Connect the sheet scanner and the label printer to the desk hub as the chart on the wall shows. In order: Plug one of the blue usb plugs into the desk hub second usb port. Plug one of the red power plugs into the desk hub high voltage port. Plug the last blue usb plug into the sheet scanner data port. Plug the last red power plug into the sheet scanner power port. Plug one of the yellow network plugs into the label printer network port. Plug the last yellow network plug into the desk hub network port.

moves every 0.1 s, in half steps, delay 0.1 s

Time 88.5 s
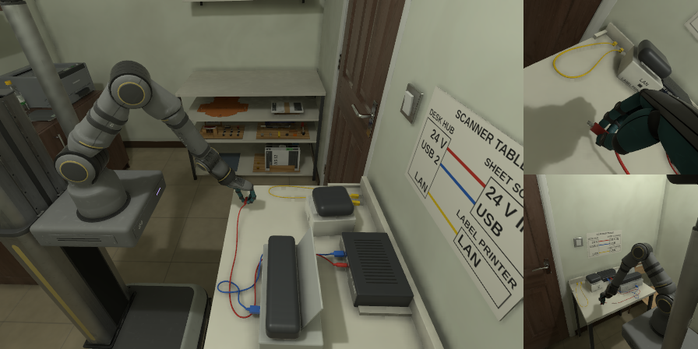C537 R482668434503600508598499481006t512531605i520549606m505550605e422554409

R499492437501532490500
R499496426501538490500
R497496419503542489500
R496498418503544489500
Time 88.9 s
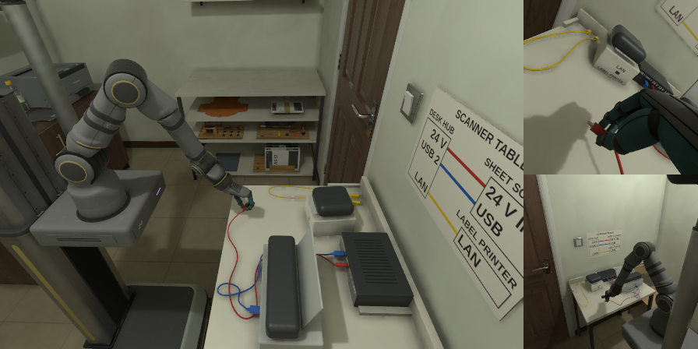C537 R481667422510599508592493461006t512531605i520549606m505550605e421553406

R497498415505544490500
R497500415505544490500
R498500414506544491500
R498500414506544491500
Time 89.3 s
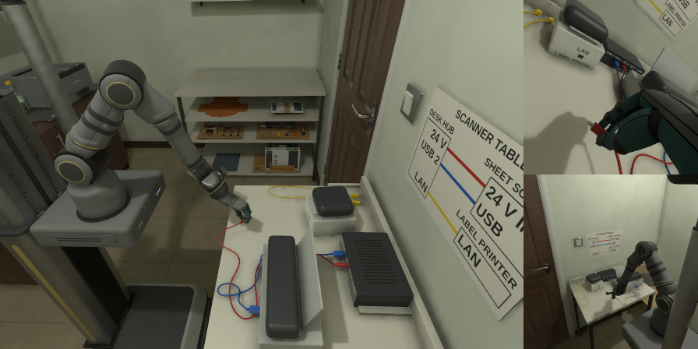C537 R481666407519598507577490438006t512531605i520549606m505550605e421553403

R498500414509544492500
R498500414509544492500
R499500416512544493500e502504468
R498500414512544493500
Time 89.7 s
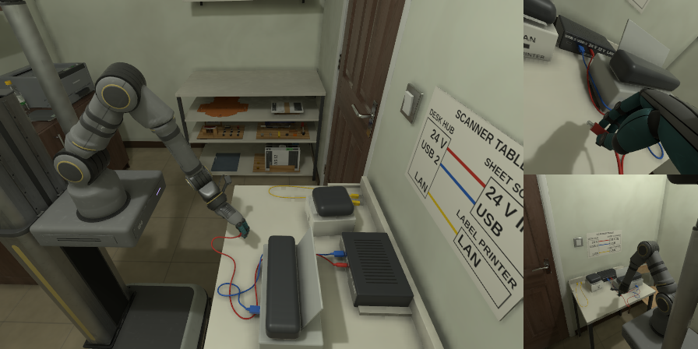C537 R481666392526596507558491419006t512531605i520549606m505550605e421553399

R500500413512542493500
R498502414513542494500
R499504416513540494500
R499504418516540495500
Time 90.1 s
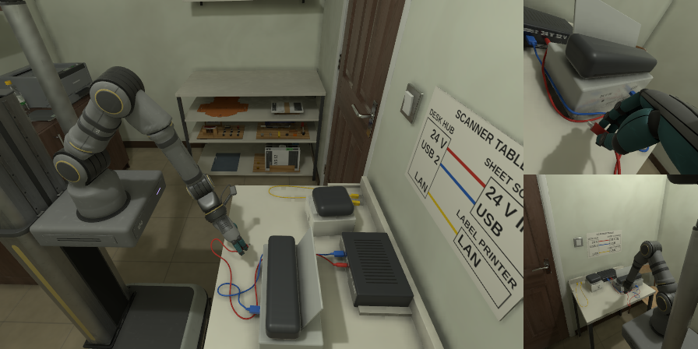C537 R481667377531595507534496406006t512531605i520549606m505550605e421554394

R501506426514534496500
R503508440512530497500
R505514455508522497500
R505518471506514499500
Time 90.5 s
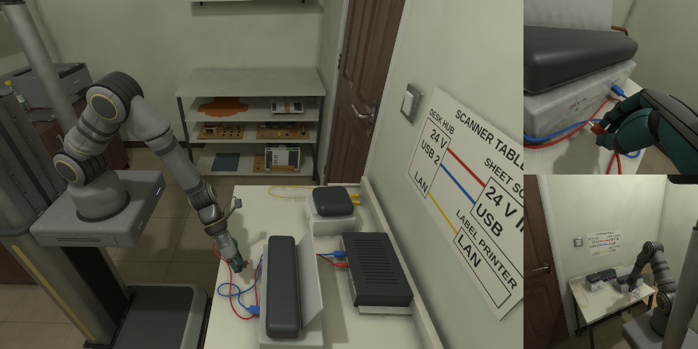C537 R481668366535593508516503401006t512531605i520549606m505550605e422556390

R506514482
R503506493500502500500
hold
hold
